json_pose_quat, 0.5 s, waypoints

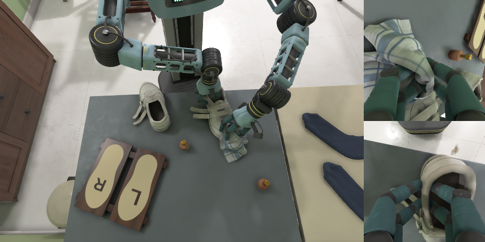R 429 -17 53, 0 0 -100, 2 100 0, 1, tips 18 -9 129, 19 8 130, -19 6 130, -19 -8 130. L 595 9 65, 12 -59 -80, -9 -81 58, 0, tips 20 3 132, 19 -10 133, -19 1 128, -19 12 134. Base. Camera 818 -168 795, -39 4 -92, 23 97 -6
{"right": {"position": [0.429, -0.017, 0.053], "rotation": [0.002, -0.012, -1.000, -0.002], "gripper": 0.001, "thumb": [0.018, -0.009, 0.129], "index": [0.019, 0.008, 0.130], "middle": [-0.019, 0.006, 0.130], "ring": [-0.019, -0.008, 0.130]}, "left": {"position": [0.595, 0.009, 0.065], "rotation": [0.309, 0.948, -0.026, 0.072], "gripper": 0.000, "thumb": [0.020, 0.003, 0.132], "index": [0.019, -0.010, 0.133], "middle": [-0.019, 0.001, 0.128], "ring": [-0.019, 0.012, 0.134]}, "base": [0.000, 0.000, 0.000]}

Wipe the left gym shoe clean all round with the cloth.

{"right": {"position": [0.429, -0.017, 0.051], "rotation": [0.002, -0.012, -1.000, -0.003], "gripper": 0.000, "thumb": [0.018, 0.011, 0.118], "index": [0.019, -0.026, 0.105], "middle": [-0.019, -0.031, 0.099], "ring": [-0.019, 0.025, 0.107]}, "left": {"position": [0.592, 0.036, 0.061], "rotation": [0.309, 0.948, -0.026, 0.075], "thumb": [0.019, -0.025, 0.112], "index": [0.019, 0.033, 0.100], "middle": [-0.019, 0.031, 0.103], "ring": [-0.019, -0.033, 0.099]}}
